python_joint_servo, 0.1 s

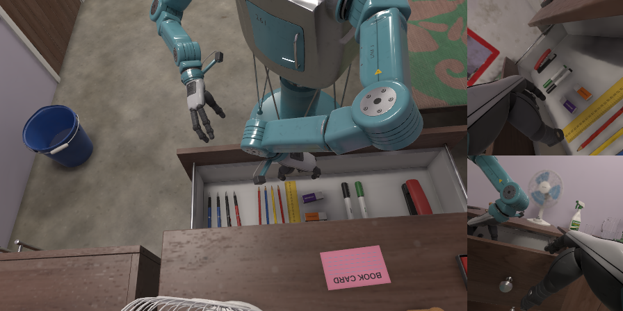R joints 45 37 -59 125 -155 38 -126, 458 25 177, 4 64 -77, 82 43 39, 96, tips 15 -12 123, 21 102 126, 4 107 125. L joints 113 39 -128 109 -82 91 20, 408 286 111, -1 -1 -100, 68 -73 0, 46, tips 15 -5 124, 15 -89 124, 6 -44 74. Torso joints 155. Camera 748 478 930, -29 -40 -87, -68 73 -11
right.servo_j([0.783, 0.646, -1.030, 2.181, -2.704, 0.664, -2.204])
right.gripper.move(0.096)
right.move_thumb(0.015, -0.012, 0.123)
right.move_index(0.021, 0.102, 0.126)
right.move_middle(0.004, 0.107, 0.125)
left.servo_j([1.966, 0.673, -2.227, 1.909, -1.428, 1.589, 0.342])
left.gripper.move(0.046)
left.move_thumb(0.015, -0.005, 0.124)
left.move_index(0.015, -0.089, 0.124)
left.move_middle(0.006, -0.044, 0.074)
torso.move(0.155)

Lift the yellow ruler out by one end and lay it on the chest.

right.servo_j([0.583, 0.648, -0.953, 2.103, -2.712, 0.443, -2.331])
right.move_index(0.020, 0.105, 0.124)
right.move_middle(0.004, 0.106, 0.125)
left.servo_j([1.836, 0.658, -2.197, 1.834, -1.515, 1.562, 0.338])
left.gripper.move(0.045)
left.move_thumb(0.015, -0.005, 0.123)
left.move_index(0.015, -0.088, 0.124)
left.move_middle(0.006, -0.043, 0.074)
